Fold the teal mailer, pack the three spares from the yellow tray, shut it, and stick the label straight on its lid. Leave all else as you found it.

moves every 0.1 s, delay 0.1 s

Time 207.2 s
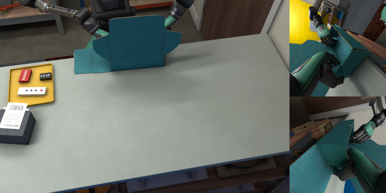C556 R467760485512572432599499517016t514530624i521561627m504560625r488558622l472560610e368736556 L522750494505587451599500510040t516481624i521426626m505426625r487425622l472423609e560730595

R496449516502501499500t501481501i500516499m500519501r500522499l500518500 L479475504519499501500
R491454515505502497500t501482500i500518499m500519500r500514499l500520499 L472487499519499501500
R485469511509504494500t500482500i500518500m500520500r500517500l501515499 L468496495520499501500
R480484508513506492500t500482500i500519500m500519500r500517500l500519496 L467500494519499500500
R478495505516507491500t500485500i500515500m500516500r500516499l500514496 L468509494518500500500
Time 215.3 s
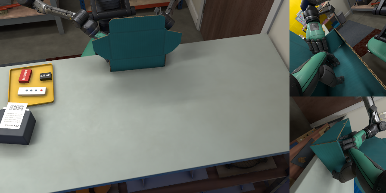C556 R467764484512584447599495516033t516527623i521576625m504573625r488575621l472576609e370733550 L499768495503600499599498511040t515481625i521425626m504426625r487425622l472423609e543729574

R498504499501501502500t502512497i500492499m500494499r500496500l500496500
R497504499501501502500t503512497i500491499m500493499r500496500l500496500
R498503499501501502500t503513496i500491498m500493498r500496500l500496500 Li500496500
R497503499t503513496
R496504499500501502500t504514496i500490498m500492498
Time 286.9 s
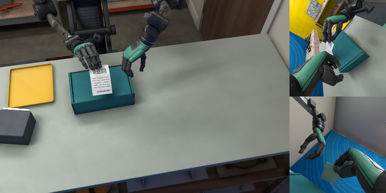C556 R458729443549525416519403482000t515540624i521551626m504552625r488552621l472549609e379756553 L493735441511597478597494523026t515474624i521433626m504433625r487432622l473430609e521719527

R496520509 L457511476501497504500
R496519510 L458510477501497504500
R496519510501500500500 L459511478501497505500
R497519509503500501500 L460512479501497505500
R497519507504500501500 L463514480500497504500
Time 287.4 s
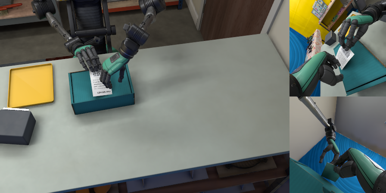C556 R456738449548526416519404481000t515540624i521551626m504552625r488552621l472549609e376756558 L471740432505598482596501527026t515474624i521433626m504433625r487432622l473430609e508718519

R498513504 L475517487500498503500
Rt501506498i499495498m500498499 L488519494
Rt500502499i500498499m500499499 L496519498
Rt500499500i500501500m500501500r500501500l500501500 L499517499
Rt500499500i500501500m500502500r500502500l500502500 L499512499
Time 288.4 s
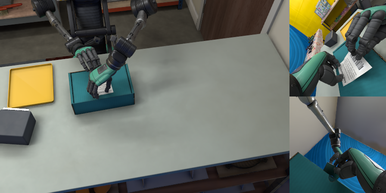C556 R456743451548529417520404478004t515536624i521555626m504556625r488556621l472553609e376756561 L460749427501598482595505530026t514474624i521432626m504433625r487432622l473430609e501719517

Rt501492500l500508500 Lt502499500
Rt501495500l501504500 Li501501500
Rm500501500r500501500
hold
Rt500501501
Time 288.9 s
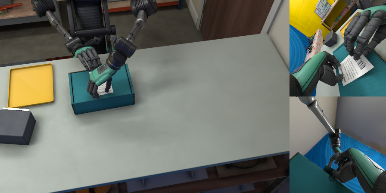C556 R456743451548529417520405478022t515526624i521562626m504562626r488562621l473564609e376756561 L460749428501598482595504530026t514474624i521432626m504433625r487432622l473430609e501719517

Lt503499500
R499501498t500503501 Li500501499
hold
Rt501503500 Li499501499
Li499500500
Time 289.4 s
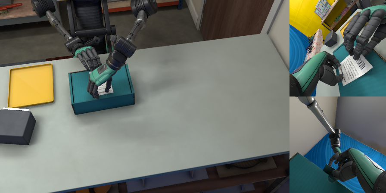C556 R456743451548529417520405478020t515527625i521562626m504562626r488563621l473564609e375756561 L460749427501598482595504530025t514474624i522433625m504433625r487432622l473430609e501719517

Li500499501
Rt500502500 Lt503500501i500499501
Rt500501499
hold
hold
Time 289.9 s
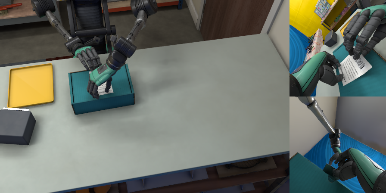C556 R456743451548529417520405478017t515530625i521562626m504562626r488563621l473564609e375756561 L460749427501598482595504530025t514473624i521433625m504433625r487432622l473430609e501719517

Lt504500500
R499502500
R498501505
R496500512503500500500
R494500520506499501500
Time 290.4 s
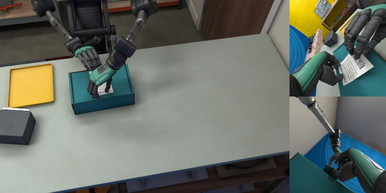C556 R456743452548529417520405478019t515529624i521562626m504562626r488563621l473564609e375756562 L460749427501598482595504530025t516473624i521433626m504433625r487432622l473430609e501719517

R493500525508499502500 Lt498502501
R493501528509499502500t502503500 Lt496503501
R495507526509500502500t502503500 Lt495504501
R500519522508500502500t501502500 Lt494505501
R506532517506500502500 Lt494506501
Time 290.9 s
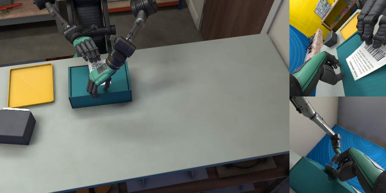C556 R453743465548541422523409466017t516530624i521562626m504562626r488563621l473564609e373754576 L459749428501598482595504530022t520470624i521433626m504433625r487432622l473430609e500719517

R510543512504499502500 Lt493506501
R511541504 L500506500t493507501
R511534495t502493502e509502494 L499506507
R510528489504500502500t500498500i500494498m500494498e509503491 L498505513
R507525490t499500500i500489497m500489497r500493499e507502494 L497505516
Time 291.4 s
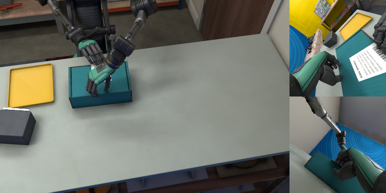C556 R457755470548543423523410464025t516532624i521572627m504572627r487569622l473565609e375753579 L459749430501598482595504530027t511475625i521433626m504433625r487432622l473430609e501721518

R499503498501499500500t500499500r500493499l500502500e505498508 L502504490t502501500
Ri499486497m501486496r500492499e506497509 L503504481501500500500t503500500
R500504496i499486497m501486496r501492498 Lt503499500
R500507497502500501500t500499500m501489496r501495499
Ri499491498 Lt501498500
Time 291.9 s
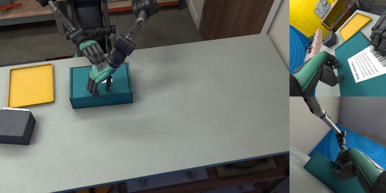C556 R458754469548541423522409465020t515530624i521565625m504566626r487564621l473567609e375753579 L459749430502598483595504530029t514477625i521433626m504433625r487432622l473430609e502721518

hold
Rm500490496e498500499 Lt502497500
Rr500498499e493501496
Ri500493498r500499499e492502495 Lt502497500
R498510498e493501495 Lt502496500
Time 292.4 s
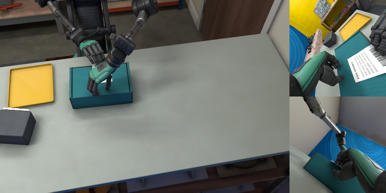C556 R458754469548541422522409465019t515530624i521563625m504565625r488563621l473567609e373754577 L460749430502598482595504530028t514476625i521433626m504433625r487432622l473430609e502721519

Re493501494
Rm501490496r500499500e492501493 Lt502496499
Ri500494498r500500501e490501491 Lt502496499
Rm501489496e489501488
Re487500485 Lt502496499
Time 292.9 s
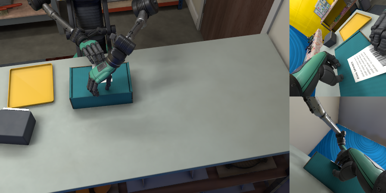C556 R458754469548541423522409465020t515530624i521563625m504565625r488563621l473567609e367755572 L460749430502598482595504530026t514474625i521433626m504433625r487432622l473430609e502721518

Rr500501500e485500481 Lt502496499
Re483499476
Rm500489496e482497471 Lt502498500
R498509497502501501500t500501500i499498500m500496499r500499500l500496500e488497478 L499504497
R497506496503502501500t500505499i499497499m500497499l500494500e502500498 L499506497t501500500
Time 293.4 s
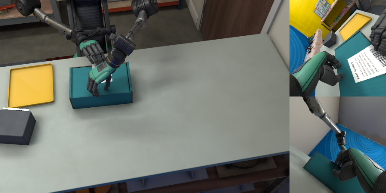C556 R458754469548541423522409465020t515530624i522564625m504565626r488564622l473567609e356754559 L459749430502598482595504530023t516472624i521433625m504433625r487432622l473430609e502721519

R497503495503503502500t500507498 L499507497t501500500
R497500494503504502500r500498499 Lt501501501
R497500494503504501500
R497501496t500501500 Lt501502501
Lt500502501
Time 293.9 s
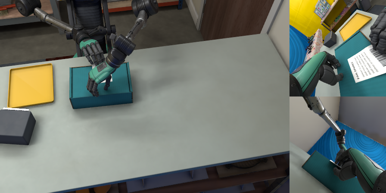C556 R457753469543545422522411461012t515536622i521562625m504564625r488563621l473561609e358754561 L459749430501598482595504530023t516472624i521433626m504433625r487432622l473430609e502721519

hold
Rt500501500i500498500 Lt500503501
hold
Rl500499500 Lt500503500
Rt500501500i500498500m500498500
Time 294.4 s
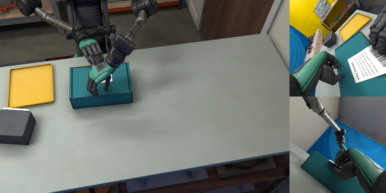C556 R457753468543545422522411460010t515537623i521561625m504563625r488563621l473561609e358754562 L459749430502598482595504530024t516472625i521433626m504433625r487432622l473430609e502721518

Lt500504500
hold
Rt500501500i500498499m500498499l500499500 Lt499504501
hold
Lt499504501
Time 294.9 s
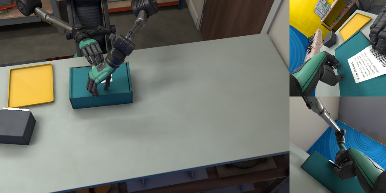C556 R457753468543545422522411460008t515538623i521561625m504562625r488563621l473560609e358754562 L459749430502598482595504530024t516473624i521433625m504433625r487432622l473430609e502721519

Ri500498500
Lt499505501
hold
Rm500498500l499499500
Ri500497499
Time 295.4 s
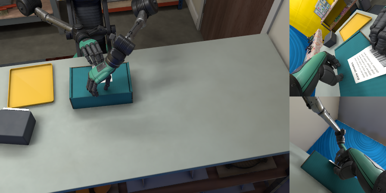C556 R457753468543545422522411460008t515539623i521560625m504562625r488563621l473559609e358754562 L459749430502598482595504530025t515473624i521433626m504433625r487432622l473430609e502721519

Rt500501500l500499500 Lt499505501
Rm500498499 Lt499506501
hold
Rm500497499
hold
L501507497
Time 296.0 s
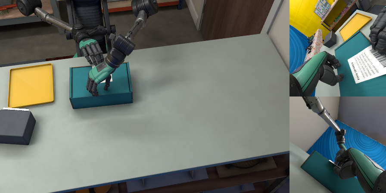C556 R457753468543545422522411460006t516539623i521560625m505562625r488563621l473558609e358754562 L459749430502598482595504530025t515473624i521433626m504433625r487432622l473430609e501721519

Lt499506502
hold
hold
hold
Lt499507501
hold
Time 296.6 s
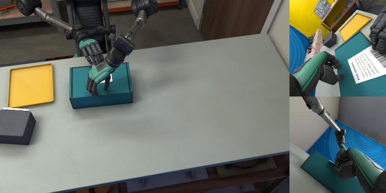C556 R457753468543545422522411460006t516539623i521560625m504561625r488563621l473558609e358754562 L459749430502598482595504530025t515473625i521433626m504433625r487432622l473430609e502721518

Lt498507500
hold
Lt498508500
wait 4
Lt499506501
hold
Lt501500500i500502499
Lt501494499i500504499m500502500
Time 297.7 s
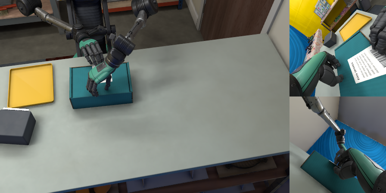C556 R457753468543545422522411460006t516539623i521560625m504561625r488563621l473558609e358754562 L459749430502598482595504530028t514476624i521433626m504433625r487432622l473430609e502721519

Lt502489498i500506499m500503499
Lt502489498
Lt501500501i500496501m500498500
hold
Lt500508502i500492501
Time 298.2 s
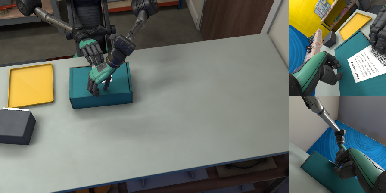C556 R457753468543545422522411460006t516539623i521560625m504561625r488563621l473558609e358754562 L459749430501598482595504530016t515468623i521438624m504434625r487432622l473430609e502721519

Lt500509502i500493501
Lt500509502
Lt500510502
Lt500511502i501497501
Lt500511502i501498501
Lt500512502i501499501
Li501500500
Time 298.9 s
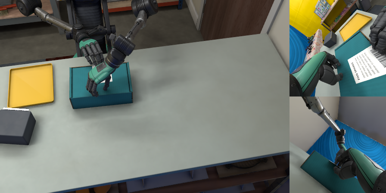C556 R457753468543545422522411460006t516539623i521560625m504561625r488563621l473558609e358754562 L459749430501598482595504530025t515472624i521430626m504433625r487432622l473430609e501721519

Lt500511502i500501500
hold
Lt501510501
Li500502499
hold
Lt501508501
Lt501507501
hold
Lt501505500
hold
Lt501503500
Lt501503501
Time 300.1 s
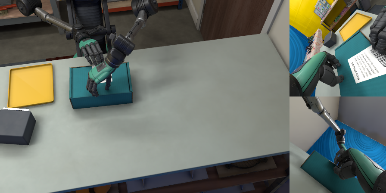C556 R457753468543545422522411460006t516539623i521560625m504561625r488563621l473558609e358754562 L459749430502598482595504530029t515477624i521433625m504433625r487432622l473430609e502721518

Lt501502501
hold
Lt501501501
hold
Lt501500501
hold
hold
Lt501500500
Lt501499500
hold
hold
Lt501499500
Lt501498499
hold
hold
Lt501498500
Lt501497500
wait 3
Lt501497500
Lt501496500
hold
Lt501496500
hold
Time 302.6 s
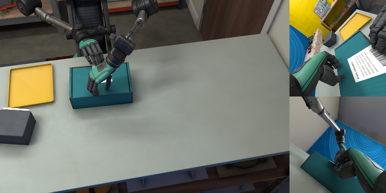C556 R457753468543545422522411460006t516539623i521560625m504561625r488563621l473558609e358754562 L460749430502598482595503530026t515474625i521433625m504433625r487432622l473430609e502721518

Lt501496500
hold
hold
hold
Lt501496499
hold
Lt501495499
hold
hold
hold
hold
hold
hold
hold
hold
hold
hold
hold
hold
Lt501494499
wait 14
R500503497
hold
R500502496
R499502496
R499502495
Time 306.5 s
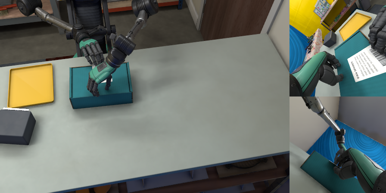C556 R457752468543545422522411460005t516539623i521559624m504560625r488563621l473558609e359754562 L460749430502598482595503530026t515474624i521433625m504433625r487432622l473430609e502721518

R499502495
hold
R499502497
Rt500501500l500499500
Ri500499500
